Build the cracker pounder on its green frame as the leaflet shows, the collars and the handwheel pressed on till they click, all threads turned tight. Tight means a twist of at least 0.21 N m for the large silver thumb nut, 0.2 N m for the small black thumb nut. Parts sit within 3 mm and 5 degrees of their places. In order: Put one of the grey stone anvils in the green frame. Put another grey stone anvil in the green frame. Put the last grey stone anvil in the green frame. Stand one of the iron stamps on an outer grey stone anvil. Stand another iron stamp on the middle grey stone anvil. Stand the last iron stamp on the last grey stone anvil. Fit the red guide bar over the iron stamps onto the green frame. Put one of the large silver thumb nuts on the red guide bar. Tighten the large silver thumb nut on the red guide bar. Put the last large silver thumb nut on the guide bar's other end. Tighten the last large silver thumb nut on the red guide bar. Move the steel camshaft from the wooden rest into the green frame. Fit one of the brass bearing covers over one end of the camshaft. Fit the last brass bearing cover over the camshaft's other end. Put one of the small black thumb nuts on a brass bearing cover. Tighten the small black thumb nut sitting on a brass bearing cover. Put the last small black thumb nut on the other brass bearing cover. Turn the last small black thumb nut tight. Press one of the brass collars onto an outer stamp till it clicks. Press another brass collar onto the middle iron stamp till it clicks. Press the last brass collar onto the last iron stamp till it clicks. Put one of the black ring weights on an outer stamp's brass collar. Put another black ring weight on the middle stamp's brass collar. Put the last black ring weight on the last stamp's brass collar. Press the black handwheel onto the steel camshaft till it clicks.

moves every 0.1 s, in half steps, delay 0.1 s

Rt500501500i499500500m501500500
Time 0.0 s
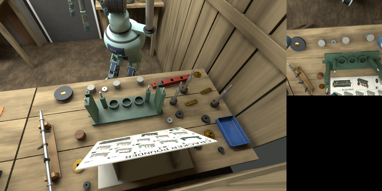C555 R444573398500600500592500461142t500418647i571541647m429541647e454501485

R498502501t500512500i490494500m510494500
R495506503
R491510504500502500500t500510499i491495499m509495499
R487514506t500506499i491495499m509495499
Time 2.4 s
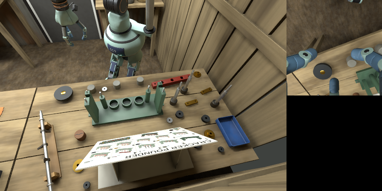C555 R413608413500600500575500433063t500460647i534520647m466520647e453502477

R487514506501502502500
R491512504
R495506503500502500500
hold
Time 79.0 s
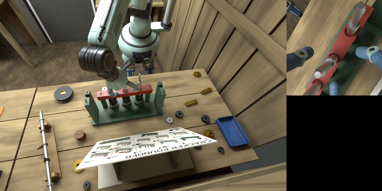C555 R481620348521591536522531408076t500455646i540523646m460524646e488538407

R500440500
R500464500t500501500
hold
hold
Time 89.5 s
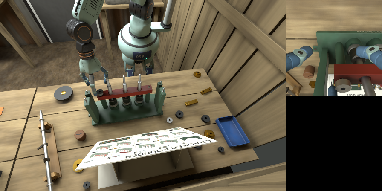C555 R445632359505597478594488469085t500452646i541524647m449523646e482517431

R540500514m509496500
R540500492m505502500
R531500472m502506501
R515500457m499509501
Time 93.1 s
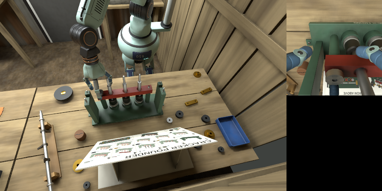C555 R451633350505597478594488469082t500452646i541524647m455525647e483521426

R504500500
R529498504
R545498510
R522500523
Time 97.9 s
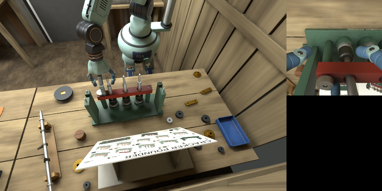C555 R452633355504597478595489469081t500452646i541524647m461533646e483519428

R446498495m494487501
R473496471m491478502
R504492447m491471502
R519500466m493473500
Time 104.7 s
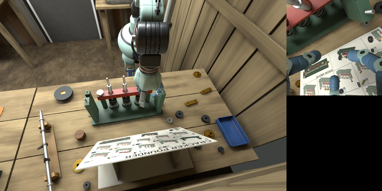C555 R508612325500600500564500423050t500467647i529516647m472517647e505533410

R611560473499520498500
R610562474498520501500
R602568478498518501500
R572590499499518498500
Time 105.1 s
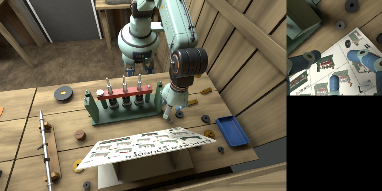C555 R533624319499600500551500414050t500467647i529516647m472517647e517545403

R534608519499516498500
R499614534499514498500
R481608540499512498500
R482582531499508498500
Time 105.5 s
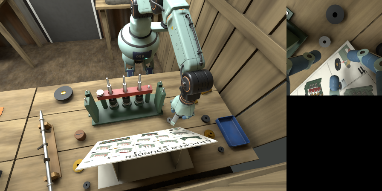C555 R543647322500600500540500408050t500467647i529516647m472517647e522552400

R489554519500504500500
R495528507500502500500
R498508501
hold
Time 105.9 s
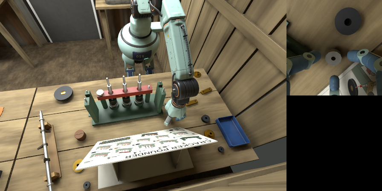C555 R540660326500600500536500407050t500467647i529516647m472517647e521553399

hold
R498514501t500505500i495497500m505497500
R498528501
R498532501t500505500i495497500m505497500
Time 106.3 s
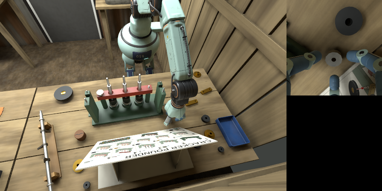C555 R540663326500600500536500407042t500471647i525514647m475515647e521555398

R500524500t500505500i495497500m505497500
R500512500t500505500i495497500m505497500
Rt500505500i495497500m505497500
Rt500505500i495497500m505497500
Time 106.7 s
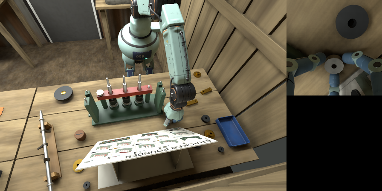C555 R540666326500600500536500407030t500477647i520511647m480512647e521556398

Rt500503500i495497500m505497500
Rt500504498i495497497m505496497
Rt500510496i487493493m513492493
Rt500516492i480489488m520488488
R500496500t500516492i480489488m521488487
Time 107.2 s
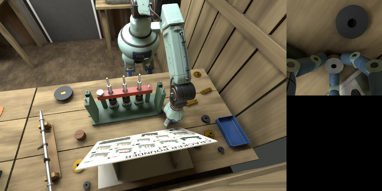C555 R540666326500600500536500407026t500478647i518510647m482510647e521556398

R501478502
R502456504
R502422513500498500500i480490489m520488488
R504396522500494500500
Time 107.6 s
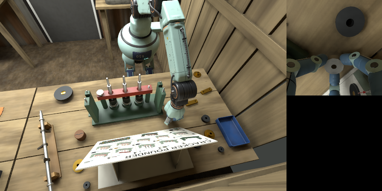C555 R540661327500600500536500407024t500479646i517509646m483511646e521553399

R506386541501484502500
R505392557501472502500
R506408573500462500500
R503420585500456500500
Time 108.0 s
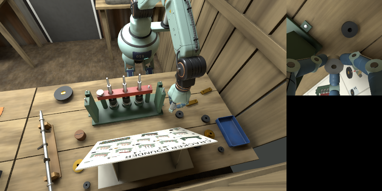C555 R541638335500600499547499412024t500479646i517509646m483511646e520536410

R495432591503454501500
R485434589503452501500
R458434571503452501500i480491489m520487488
R433436545503454501500
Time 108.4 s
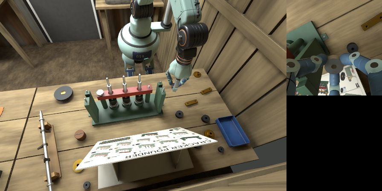C555 R539620356500600499577499436024t500479646i517509646m483511646e514516432

R409448513503456501500
R396468487501460502500
R406516479501470502500
R422556484501478502500
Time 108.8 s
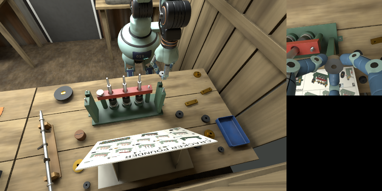C555 R522611358500600499591499459024t500479646i517509646m483510646e508512437

R452566492501488502500
R479552497
R493530499
hold
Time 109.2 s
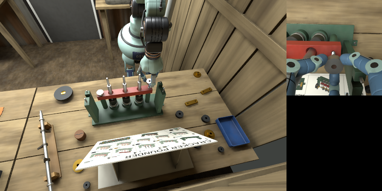C555 R510623356500600500595500469024t500479646i517509646m483510646e506515431

hold
hold
R502502499
R502504499499500498500i480492489
R503504501
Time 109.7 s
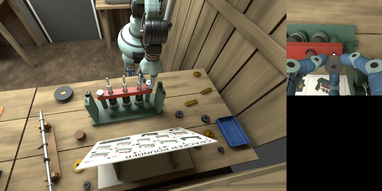C555 R510624356500600500595500469024t500479646i517509646m483510646e506516430

R501504502
R500506500498500501500
R500510500
R500510500
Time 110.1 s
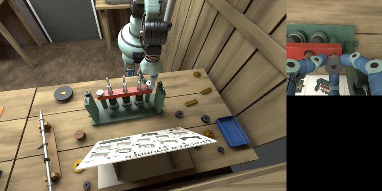C555 R510625356500600499595500469024t500480646i517510646m482510646e506516430

R500510500
R500510500
R500510500
R500510500
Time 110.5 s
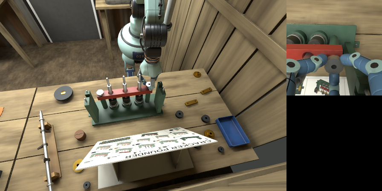C555 R510628356500600499595500469024t500480646i517510646m482510646e506516429

R500510500
R500508500
hold
hold
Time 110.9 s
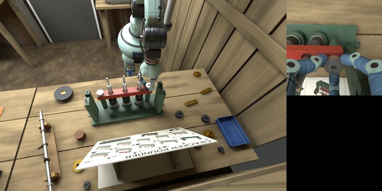C555 R510629356500600499595500469024t500480646i517510646m482510647e506517428

R500500500
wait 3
R500504500500506500500t500509496i488495494m513492493
R500506500500512500500t500501499i498499499m502499499
R500506500502514499500t500498500i501501500m498501500
R500504500499512498500t500496500i503502500m497501500
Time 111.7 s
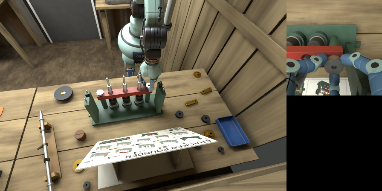C555 R510629356500600498594500465026t500479646i518510646m482511647e506517428

R498502505493498499500t500492500i507505500m493504500
R497500512488486497500t500480501i519512500m482510500
R497504521480488496500t500478501i522513500m479512500
R493508528476496496500i516509500m485508499
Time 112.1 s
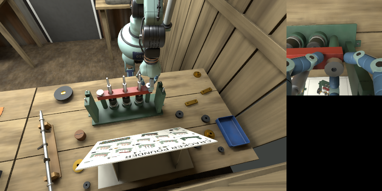C555 R510630357502600492594495467055t500463647i530518646m469518647e505514433

R495508531479500497500m493504500
R494504529483500497500i502501500
R480502523t500499500
R466502521
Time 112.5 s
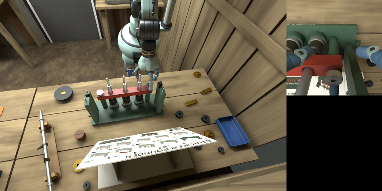C555 R509631363504598478594489469080t500453647i541524646m457525647e504510440

R469502533
R484502545m508493499
R509502547m511494499
R530502535m513496499
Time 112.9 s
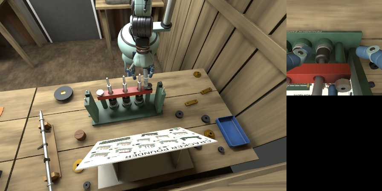C555 R503632369505597477594488469084t500452647i541524646m450524647e503508444

R542502513
R541500489m502502500
R530500470m497503501
R513498458
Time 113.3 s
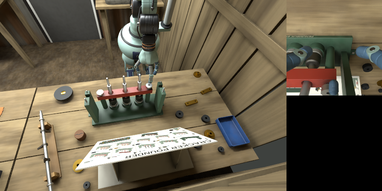C555 R511632372504597478594489469076t500452647i541524646m462521646e505508446

R491498458m494503501
R470500465m492501501
R457500485m491500500
R455502508m493497500
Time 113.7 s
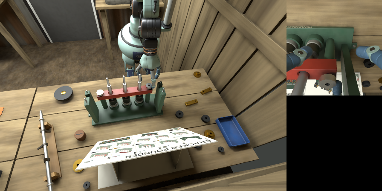C555 R509632364505597478595489469081t500452647i541524646m460531647e504510440

R466502532m499494500
R484502545m503490500
R506502546m509489500
R527502538m513492499
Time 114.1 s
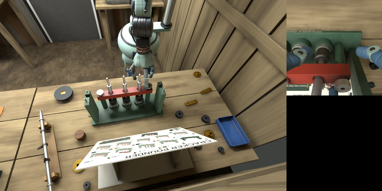C555 R504632368505597478594488469088t500452647i541524646m446527647e503509443

R541500516m512495499
R543500493m508500500
R530500470m502502500
R512500456m499506501
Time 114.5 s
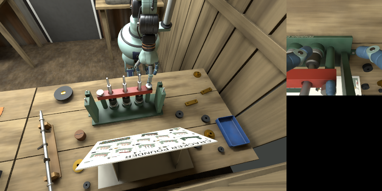C555 R511632372504597478594488468075t500452647i541524646m461514645e505508446

R490500456m494509502
R471502463m489508502
R458502482m487506502
R452502505m485498501
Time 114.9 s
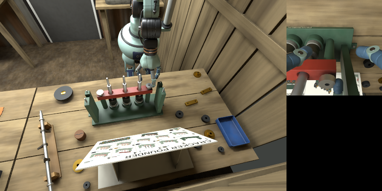C555 R510632364505597478595489470079t500452647i541524646m466532646e504510440

R463502529m492492501
R481502544m500488500
R506502546m508489500
R527502538m513492500
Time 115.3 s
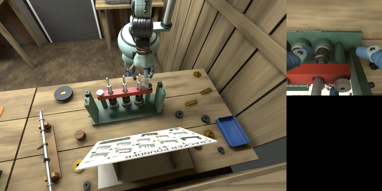C555 R504633368505597478594488469090t500452647i541524646m444529646e503509443

R539500517m516497500
R544500495m518504501
R535502472m511508501
R517502456m504508501
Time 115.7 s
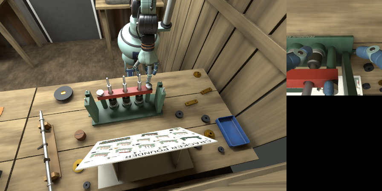C555 R511632372504597477594488468074t500452647i541524646m463516645e505508444

R490502456m498507501
R470500465m493505501
R460500486m491504501
R454502506m487496501
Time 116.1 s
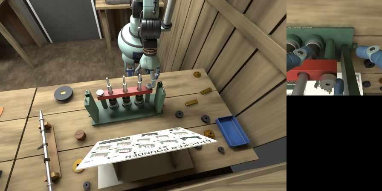C555 R511632364505597478594489469076t500452647i541524646m471530645e505510440

R463502529m490489501
R478502546m498483501
R504502549m509484500
R525502539m516489500
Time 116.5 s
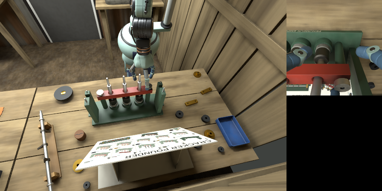C555 R504633368505597478594488469090t500452647i541524646m444530646e503509443

R541502516m515493499
R545500492m510499500
R531500472m504500500
R513498458m500505501
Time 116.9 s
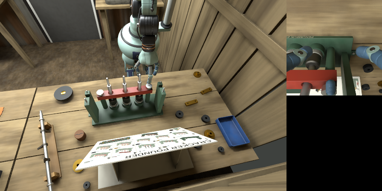C555 R512633371504597478594488468074t500452647i541524646m464513645e505508444

R490500456m495508502
R474502459m489509502
R476502467m485506502
R485502474m481500502
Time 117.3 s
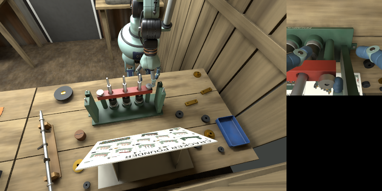C555 R511633364505597478595489470076t500452647i541524646m470530646e505511439

R493502486m487496501
Rm496497500
Rm502498500
hold
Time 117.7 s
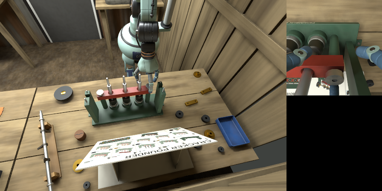C555 R509633361505597478594488469082t500452647i541524646m455526647e504511437

R504500500m503499500
R527498505
R545498510
R523500525
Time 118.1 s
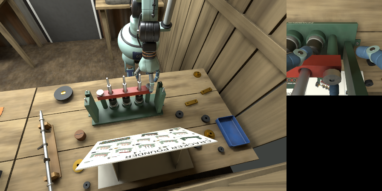C555 R512633361505597478594488469080t500452647i541524646m458524647e505511438

R487504533
R464502513500500500500
R454500491
R449500491m500496500
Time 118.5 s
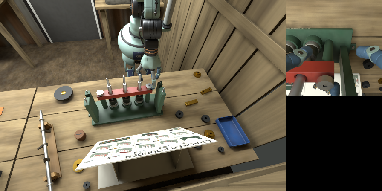C555 R510633365505597478594489469082t500452647i541524646m460532647e504510440

R451498495m500490500
R490492474m505487500
R536490450m506488499
R562498477m501496500
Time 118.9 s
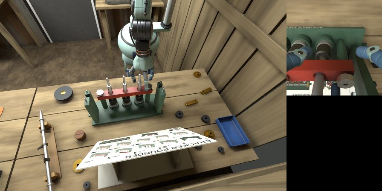C555 R506632360505597478594488469080t500452647i541524646m459525647e504512437

R560506524m499500500
R527506547m499502500
R488504544
R463504515
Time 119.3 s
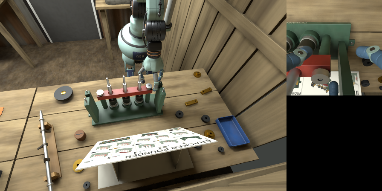C555 R515633363504597478594489469079t500452647i541524646m459523646e506511439

R454500491
R449500491m500496500
R450498497
R489492472m506488500
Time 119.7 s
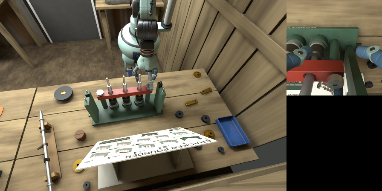C555 R505633364504597478595489469086t500452647i541524646m453534646e503510440

R537490447m507488500
R564498476m502495500
R561506526m499500500
R524506551
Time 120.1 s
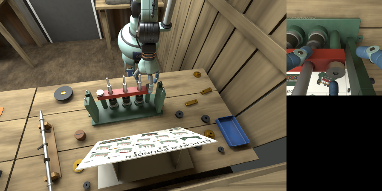C555 R511632358504598478594489469078t500452647i541524646m460522646e505512436

R485504547m499502500
R462504518
R456500492
R449500491m500495500
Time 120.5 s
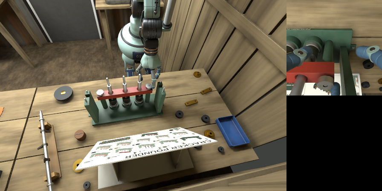C555 R510633366504597478595489469082t500452647i541524646m460533646e504510441

R449498496m499487500
R486494471m504482500
R534490446m509483500
R564498472m503496500
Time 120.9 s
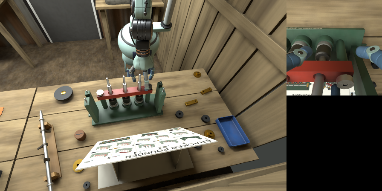C555 R505632361505597478594489469080t500452647i541524646m457524646e504512437

R562506523m500501500
R526506550m499503500
R485504547
R462502518
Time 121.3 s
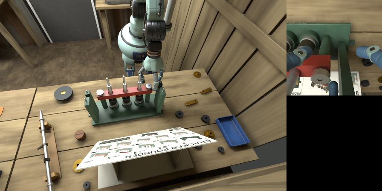C555 R515633364504597478594489469079t500452647i541524646m459523646e506510439

R455500493
R447500492m501495500
R447500496m500489501
R479496475m500480501
